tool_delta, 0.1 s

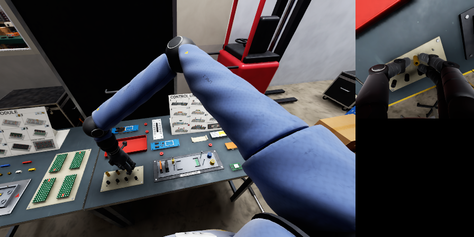R -300 733 354, 7 100 -2, 94 -7 -33, 18, tips 0 -21 176, 15 20 178, -15 20 178. Base. Head -12 43. Camera 780, 0 68 73, 100 0 0

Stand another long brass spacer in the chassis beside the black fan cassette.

R500500500500500500495t500504500i500496500m500496500 B500500500 E499500
